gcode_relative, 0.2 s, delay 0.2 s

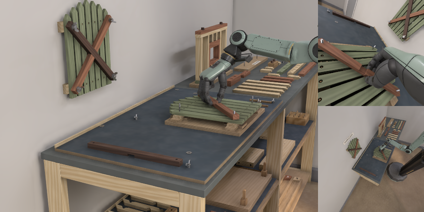R 528 12 76, -2 4 -100, 73 68 1, 19, tips 18 34 149, 30 73 149, 8 73 150, -13 51 68. Base. Camera -33 1626 580, 43 -86 -29, -90 -44 -2

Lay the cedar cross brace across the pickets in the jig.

G91 G1 X0.0 Y0.0 Z0.0 A0.0 B0.0 C0.0 S19.7
M100 (thumb) -1.9 -27.1 8.1
M100 (index) 1.4 13.4 4.7
M100 (middle) 0.1 12.7 4.9
